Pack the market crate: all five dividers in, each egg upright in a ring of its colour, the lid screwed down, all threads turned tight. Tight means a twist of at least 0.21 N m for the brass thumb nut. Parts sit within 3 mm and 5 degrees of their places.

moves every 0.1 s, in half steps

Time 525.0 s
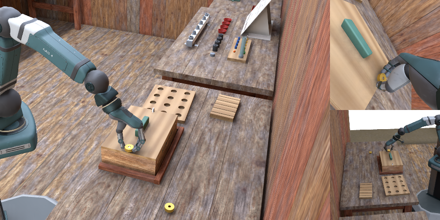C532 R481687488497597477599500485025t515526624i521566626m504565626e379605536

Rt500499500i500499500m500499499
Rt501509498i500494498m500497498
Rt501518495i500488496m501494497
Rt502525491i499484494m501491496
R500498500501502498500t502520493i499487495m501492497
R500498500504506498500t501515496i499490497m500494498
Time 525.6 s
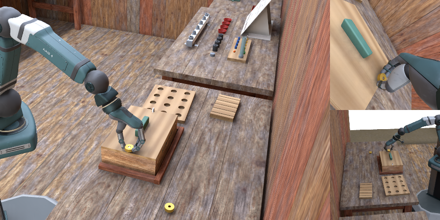C532 R481687488497597478599500485021t515528624i521564625m504564625e379605536

R499498497508510498500
R499498497511516498500
R501498496514520497500t502516496
R501498496517524497500t504518494i499488496m501493497
R499498494516526494500t505521493i499487495
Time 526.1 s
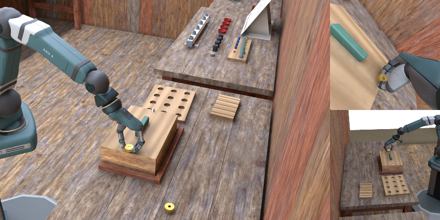C532 R481687488497599489595500470021t513527624i521564625m504564625e379605535

R499498494516526494500t506524492i499486495m500492497
R498498496517526492500
R499498494517528492500
R497498493517528489500t509523492
R497498493517528489500
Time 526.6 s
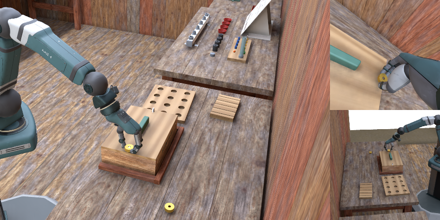C532 R481687488503600505585500448020t510528624i521563625m504564625e379605535

R496498495514526490500t512524492
R496498495514524490500
R496498495512522489500
R496498495511520491500t515524492
R496498495507514493500
